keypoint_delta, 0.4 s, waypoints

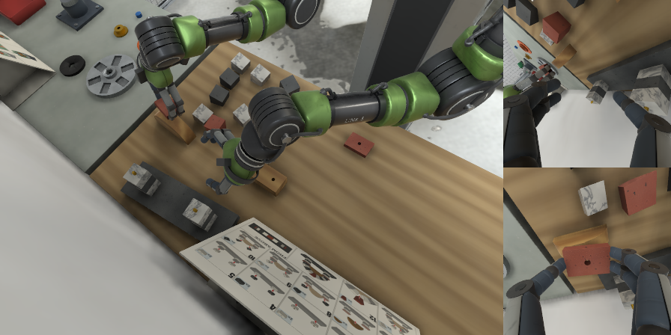R -302 617 473, -14 98 -13, 65 -1 -76, 58, tips 0 -37 145, 12 38 147, -12 38 146. L -165 581 284, -66 65 36, -5 45 -89, 77, tips 0 48 145, 12 -46 146, -12 -46 147. Base. Camera 739, -12 91 41, 99 13 0

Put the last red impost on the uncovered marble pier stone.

R458468381513501484513503527t500523495i500479497m500479497 L570551542489493507426421448t500500500i500500500m500500500 B500500500
